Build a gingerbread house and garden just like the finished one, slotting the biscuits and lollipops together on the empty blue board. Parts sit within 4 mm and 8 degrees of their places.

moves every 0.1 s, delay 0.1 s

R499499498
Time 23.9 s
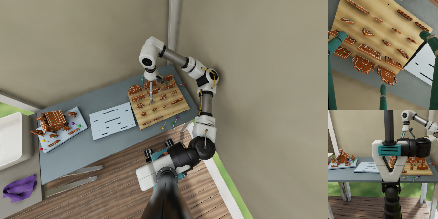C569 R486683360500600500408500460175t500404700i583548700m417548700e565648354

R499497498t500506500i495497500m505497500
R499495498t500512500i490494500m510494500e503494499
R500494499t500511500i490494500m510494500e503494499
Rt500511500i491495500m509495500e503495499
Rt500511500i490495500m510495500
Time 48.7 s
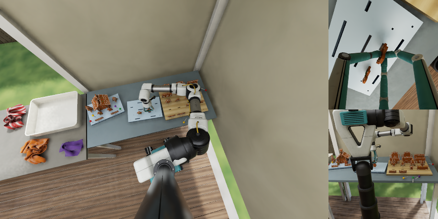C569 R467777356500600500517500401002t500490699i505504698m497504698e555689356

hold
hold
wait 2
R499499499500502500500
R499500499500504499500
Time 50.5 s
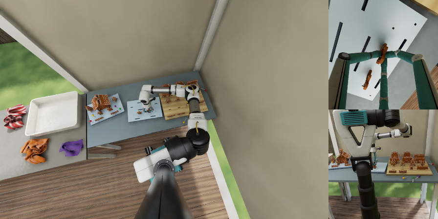C569 R466782356501600500512500401002t500490699i505504698m497504698e553691355

R500494499
R500493498
hold
R500498498
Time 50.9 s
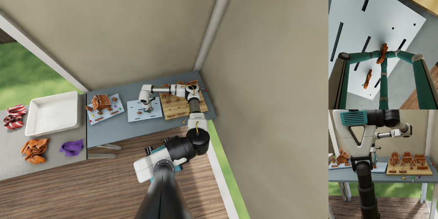C569 R466780356501600500512500401002t500490699i505504698m497504698e553691355

hold
R499501499500499500500
R499501498
R499502498
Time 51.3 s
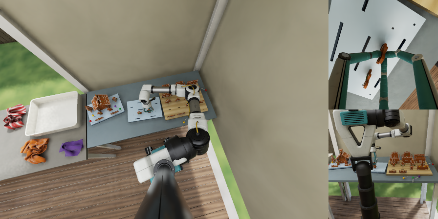C569 R466781356501600500512500401002t500490699i505504698m497504698e553691355

R500502498
R500503499
R500504499
hold
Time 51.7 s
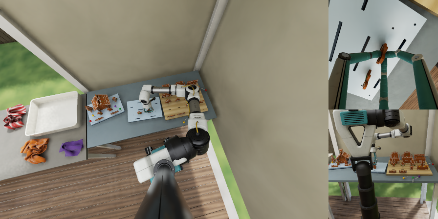C569 R466782356501600500512499401002t500490699i505504698m497504698e553691355

hold
hold
R500498498
R500494498
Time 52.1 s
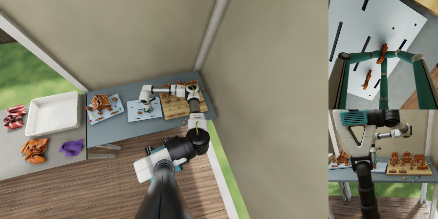C569 R466782356500600500512500401002t500490699i505504698m497504698e553692355

R500493498
hold
R499497499
R499500500
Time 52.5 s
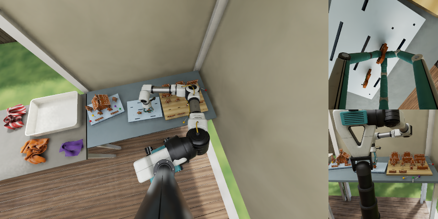C569 R466780356501600500512499401002t500490699i505504698m497504698e553691355

R499501500
hold
R500502499i478486488m522482487
R499502498
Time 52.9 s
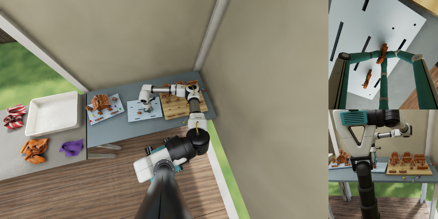C569 R466781356501600500512499401002t500490699i505504698m497504698e553691355

R499504498
R499504498
hold
R500501499
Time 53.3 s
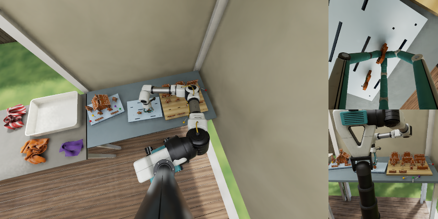C569 R466782356501600500512499401002t500490699i505504698m497504698e553692355

hold
hold
R500501498501500500500
R499504498502499500500
R499506497
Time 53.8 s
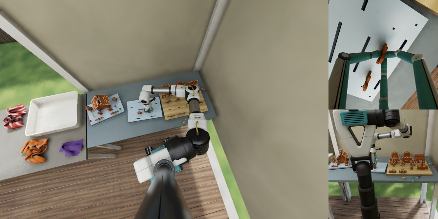C569 R466783356501600500512500401002t500490699i505504698m497504698e553692354

R499506497502499500500
R499504498
hold
hold
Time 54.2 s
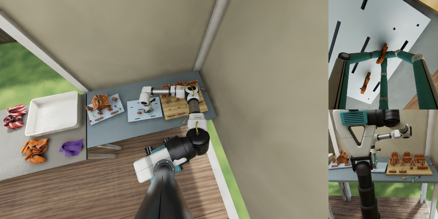C569 R466785356500600502513502401002t500490699i505504698m497504698e552693354

Rt500514495i483490492m517487491
R500499499t500505499i494496498m506495498
Rt500499500i501500500m499500500
Rt500499500i501501500m499501500
Rt500499499i501501499m499501499
R499498498t500499500i502501500m498501500
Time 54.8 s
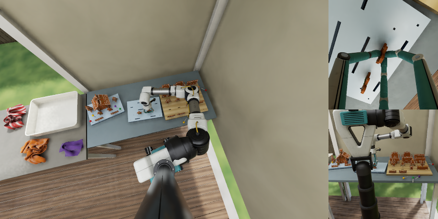C569 R466785356500600502514502401006t500487699i507505698m495505699e552693354

R499492498t500495500i505503500m493503500
R499485498t500488501i511506501m485507501
R499477499t500484500i515508501m483508500
R501471500i513507501m486506500
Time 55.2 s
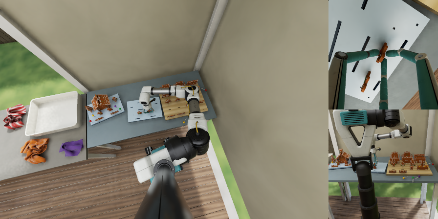C569 R466783356500600502514502401021t500480699i513509699m488509699e553692354

R507467505t500496500m493503500
R515467513
R528473525500499499500i502500500
R539480537i501500500
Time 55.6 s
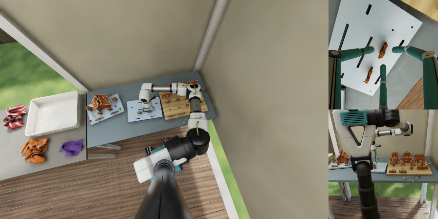C569 R469772358500600502514502401047t500470699i525515699m474515699e558686356

R547485544499498500500
R550488547499498500500
R551489546
R550489546500498500500
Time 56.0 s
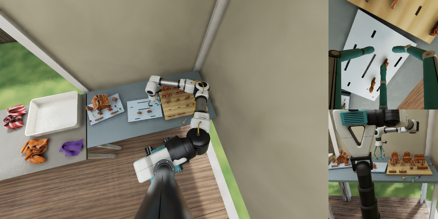C569 R482768371501600501515501401047t500470699i526515699m474515699e569682355

R549489546
R549488547500498500500
R549488547e525485493
R550488547500498500500
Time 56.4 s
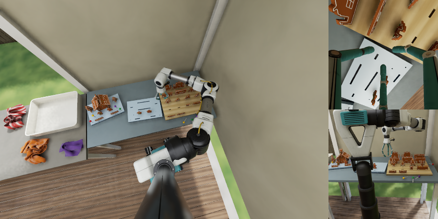C569 R499764387500600501517501402047t500470699i526515699m474515699e580678352

R550489546
R550489546500498500500
R549488547
R550488547501498499500
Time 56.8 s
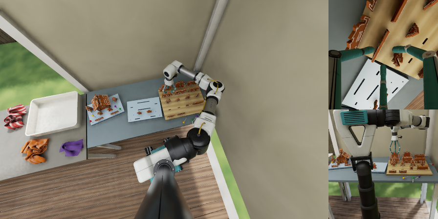C569 R516761403500600500519500402047t500470699i526515699m474515699e586674350

R549488546501498499500
R549489545
R544495540500499500500
R537501534500499500500
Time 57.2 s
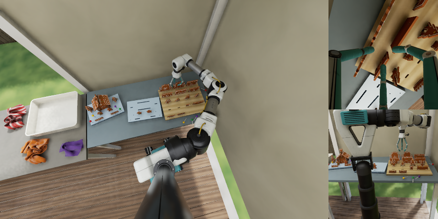C569 R533758420500600500521500402047t500470699i526515699m474515699e588671350

R524509522
R513513511
R504511503
hold
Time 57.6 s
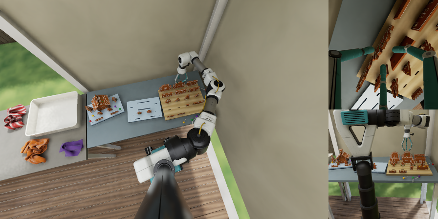C569 R543760429500600499522499403047t500470699i526515699m474515699e585672351

hold
hold
hold
R500503497t500505500i496497500m504498500
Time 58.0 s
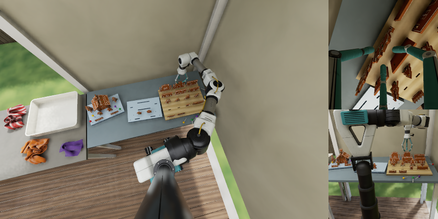C569 R543762429500600500522500403047t500470699i526515699m474515699e584673351

R501507497
R501515497t500505500i496498500m504498500
R500519498t500505500i496498500m503498500
R499519498t500505500i496498500m503498500
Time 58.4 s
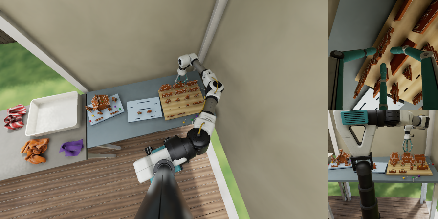C569 R544765429500600500522500403036t500476699i522512699m479513699e584674351

R499514498t500505500i496498500m503498500
R500508499t500505500i496498500m503498500
R500503499501499500500t500505500i496498500m503498500
Rt500505500i496498500m503498500
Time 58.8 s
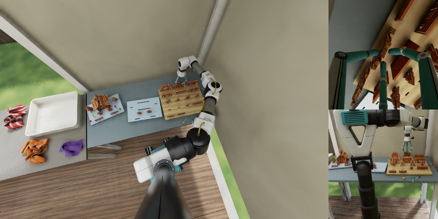C569 R544771429500600500522500403024t500483699i516510699m483510699e583676351

R499498499t500505500i496498500m503498500
R499498499500500500500t500505500i496498500m503498500
Rt500505500i496497500m503498500
R499498498t500501500i496497500m503498500
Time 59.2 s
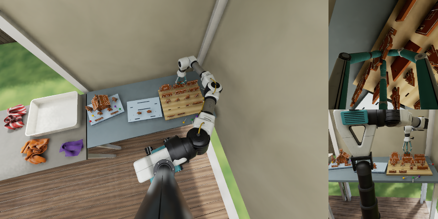C569 R543771429500600500523500403013t500490700i511507700m487508699e583677351

Ri500499500m504498501
Rm504498500
Rm505497500
Rm505496500
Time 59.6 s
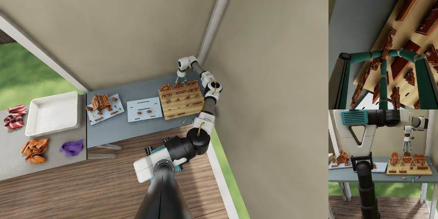C569 R543771429500600500523500403012t500489700i511507700m490507700e583677351

R500497498m505496500
R500492498m506496499
R500486498t500505498i494497498m507495497
R499477499t500514495i485491494m515490492
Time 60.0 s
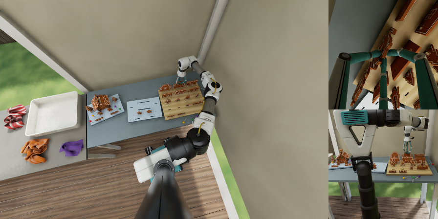C569 R544770429500600500523500403009t500488700i511506700m494505701e583676351

R499470499t500521491i477487489m522485487
R498458498t500522491i480486490m522483487
R496448496t500522491
R488441490t500521492i482486491m520482488
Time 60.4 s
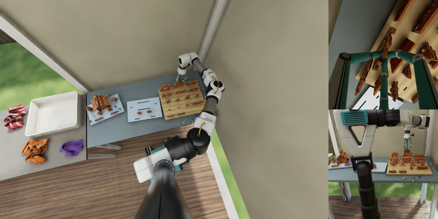C569 R543760429500600500523500403002t500491699i505505698m497505699e585673351

R477443482t500520492
R462458472500501500500
R451476465m519481488
R444491460499501500500
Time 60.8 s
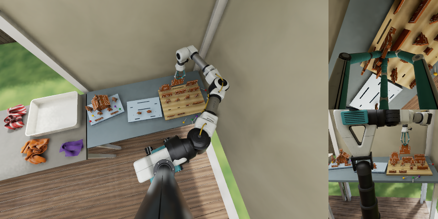C569 R535743424500600501522501403002t500490699i505504698m497505699e588666350

R442498458499501500500e488502506
R442501457i483486491m519480488
R442501457499501500500
R441501457500501500500
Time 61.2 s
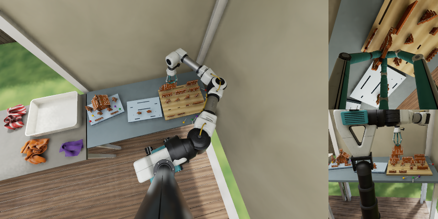C569 R516742410500600501521500402002t500490699i505504698m497504699e585666352

R441502458500502500500i484485491m518479488
R441502458
R442502458
R442502458499501501500
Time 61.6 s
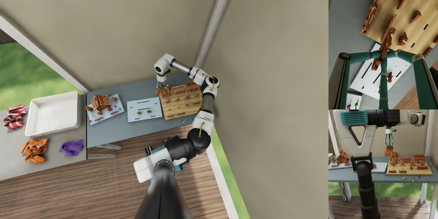C569 R496743396501600501520501402002t500490699i505503698m497504699e576668355

R442502458t500522491m517479488
R441502457
R441502457500501500500
R442503457i485486492m516478489
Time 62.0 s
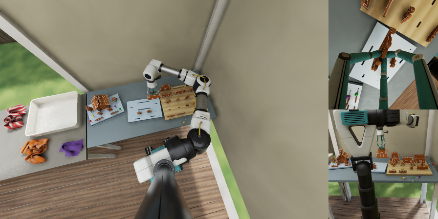C569 R477744383500600500519500402002t500490699i505503698m497504699e564671359

R443506459500501500500e453506504
R447516462500501500500
R454529466
R467540475i486486492m516478489
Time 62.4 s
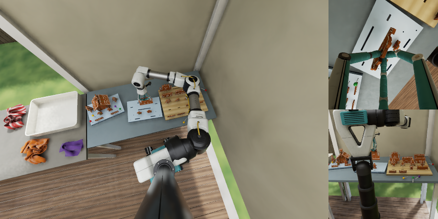C569 R457749369501600500517500402002t500489699i505503698m497503699e544675360

R481546485500501501500
R492539493
R498529497i487486493m515477489
R500516498
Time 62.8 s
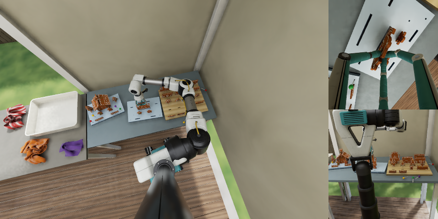C569 R452763365500600500517500401002t500489699i505503698m497503699e540682358

hold
hold
hold
hold
R499499500501501499500i488486493m514478489
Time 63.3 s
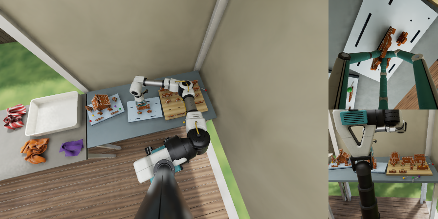C569 R452765365500600500517500401002t500489699i505503698m496503699e540683358

R499499501501502498500
R499499501
R500500500
R500501499
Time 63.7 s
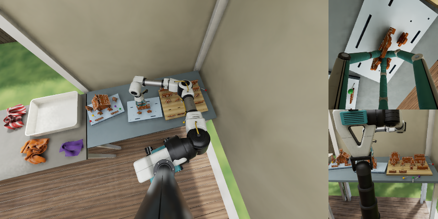C569 R452766366501600500515500401002t500489699i505503698m496503699e539683358

R500502499500500499500
R500503499t500524490i489486493
R499504498
hold
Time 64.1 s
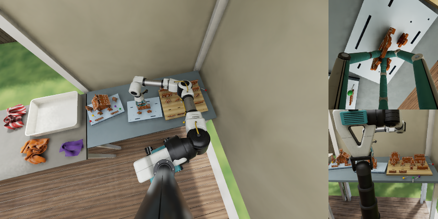C569 R452767366502600500515500401002t500489699i506503698m497503698e539683358

hold
hold
R499497499i490485493m514479490
R500494499
R500493499
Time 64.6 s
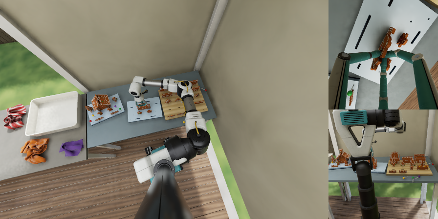C569 R452767366502600500515500401002t500489699i506502698m497503698e538683358

hold
R499497497500501500500
R498499497
R497501497
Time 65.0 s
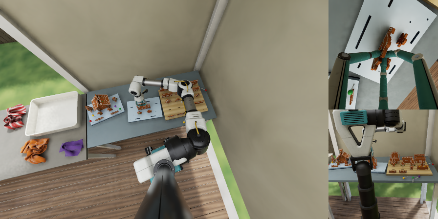C569 R452765366502600500514500401002t500489699i506502698m497503699e539683358

R498501498
R499502498
R500502499t499524490i491484494
R500503499
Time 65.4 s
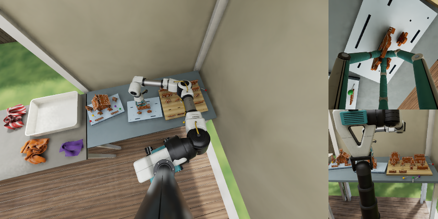C569 R452766365502600500514500401002t500489699i506502698m497503699e538683358

R500504499
hold
hold
hold
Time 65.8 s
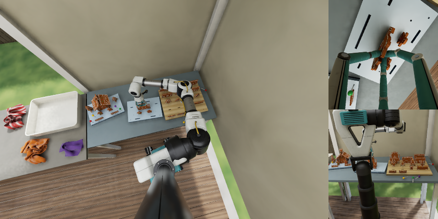C569 R452767366502600500514500401002t500489699i506502698m497502698e538683358

R500498498
R500494498
R500493498
R499494499
R499497499500502500500t499525490m513480491
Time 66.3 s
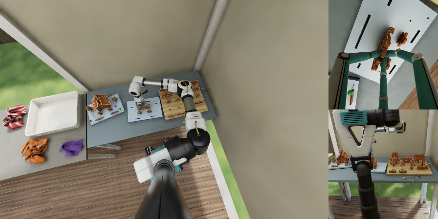C569 R452766365502600500514500401002t500488699i506502698m497502698e538683358

R499499499500503500500
R499500499500503500500
R499501499
R499502498
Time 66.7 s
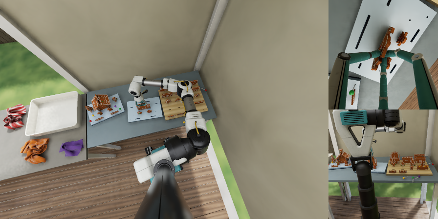C569 R452766366502600500511500401002t500489699i506502698m497503699e538683358

R499502498
R499503498
R500504499
R500503499
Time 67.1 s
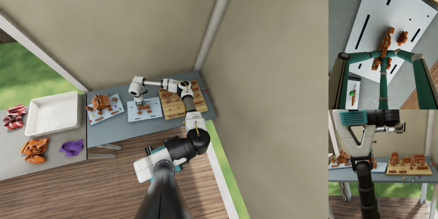C569 R452767365502600500511500401002t500489699i506502698m497503699e538683358

hold
hold
hold
R499501498501501500500
R499503498
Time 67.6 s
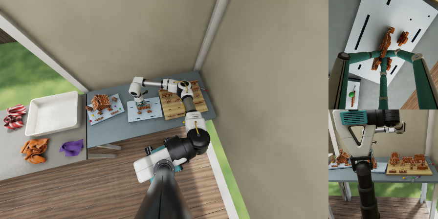C569 R452768366502600500511500401002t500489699i506502698m497503699e538684358

R499506497502501500500
R500506497
hold
hold
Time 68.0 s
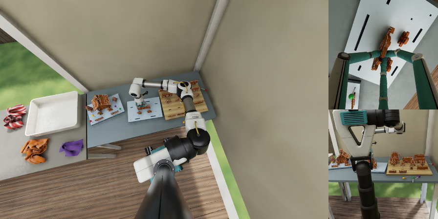C569 R452770365502600502510501400002t500489699i506502698m497503699e538685357

hold
R499499499t499519492i492490495m512488493
Rt500507498i498496499m503495498
Rt500499500i501500500m499500500
Rt500499500i501500500m499500500
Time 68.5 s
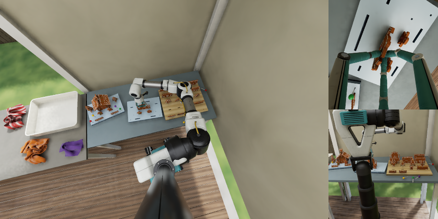C569 R452770365502600502510501400003t500488699i507503698m497503699e538685357

Rt500499500i502500500m498500500
R500498498t500499500i502501500m498501500
R499492498t500495500i506503500m493503500
R499486498t500487500i511507501m483508500
R499478499t500484500i514509501m482509500
